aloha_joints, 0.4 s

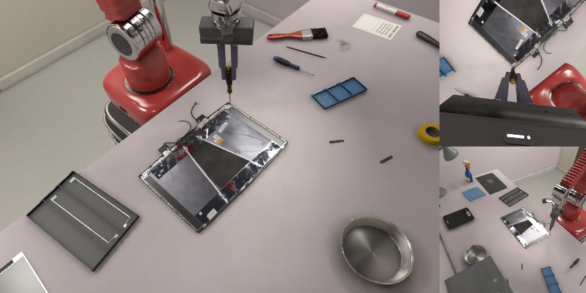R joints -11 -11 130 1 62 -114, 343 71 133, -2 2 -100, -82 -57 0, 17. Camera 797 -412 720, -43 39 -82, 74 67 -6
[-0.199, -0.188, 2.269, 0.024, 1.075, -1.992, 0.13]

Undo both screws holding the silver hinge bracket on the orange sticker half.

[-0.214, -0.174, 2.270, 0.002, 1.077, -2.773, 0.06]
